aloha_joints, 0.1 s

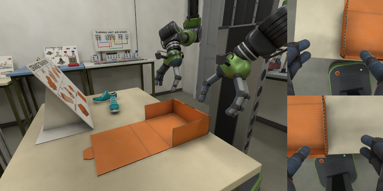R joints -20 -17 113 28 -66 107, 410 -78 911, 28 -8 -96, -15 -99 4, 87, tips 0 -53 146, 12 52 147, -12 51 147. L joints 7 -15 108 47 -87 62, 440 164 908, 42 -10 -90, -20 -98 2, 86, tips 0 52 146, 12 -51 147, -12 -51 147. Torso joints 758. Base. Camera 843 359 1086, -55 -77 -34, -80 59 -5
[0.128, -0.264, 1.890, 0.817, -1.511, 1.078, 0.68, 0.000, 0.052, 0.146, 0.012, -0.051, 0.147, -0.012, -0.051, 0.147, -0.345, -0.294, 1.969, 0.491, -1.153, 1.872, 0.69, 0.000, -0.053, 0.146, 0.012, 0.052, 0.147, -0.012, 0.051, 0.147, 0.758, 0.000, 0.000, 0.000]

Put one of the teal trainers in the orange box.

[0.140, -0.288, 1.913, 0.815, -1.478, 1.042, 0.69, 0.000, 0.052, 0.146, 0.012, -0.051, 0.147, -0.012, -0.051, 0.147, -0.332, -0.344, 1.999, 0.515, -1.095, 1.767, 0.70, 0.000, -0.053, 0.145, 0.012, 0.052, 0.147, -0.012, 0.052, 0.147, 0.758, 0.000, 0.000, -0.001]
